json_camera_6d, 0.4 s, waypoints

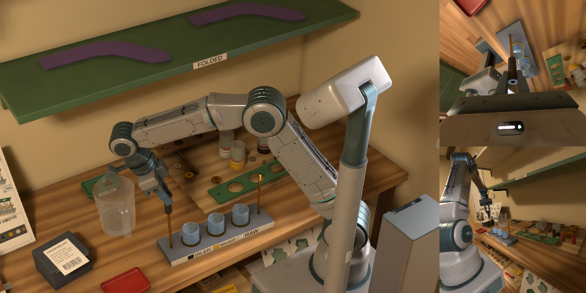R -139 136 1674, 42 68 60, -11 -61 78, 18. Base. Camera 1328, -1 -80 -60
{"arm": {"position": [-0.139, 0.136, 1.674], "rotation": [-0.902, 0.391, 0.184, -0.107, -0.615, 0.781], "gripper": 0.018}, "base": [0.000, 0.000, 0.000]}

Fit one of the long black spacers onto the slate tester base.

{"arm": {"position": [-0.139, 0.143, 1.679], "rotation": [-0.901, 0.392, 0.185, -0.107, -0.615, 0.782], "gripper": 0.012}, "base": [0.000, 0.000, 0.000]}
